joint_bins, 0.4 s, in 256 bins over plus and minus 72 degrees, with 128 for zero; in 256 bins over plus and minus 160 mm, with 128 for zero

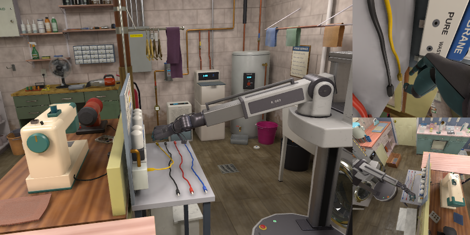R joints 6 74 171 -57 -21 -2, 837 -164 39, 32 -75 -57, 93 37 3, 10, tips 15 27 122, 15 68 123, 6 36 87, -9 31 78, -19 32 70. Torso joints 699. Base. Camera 727 1209 591, 0 -96 -30, -100 1 -4

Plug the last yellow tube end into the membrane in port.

128 126 133 123 129 133 18 128 130 129 129 126 128 128 128 128 128 128 128 128 128 128 128 128 128 128
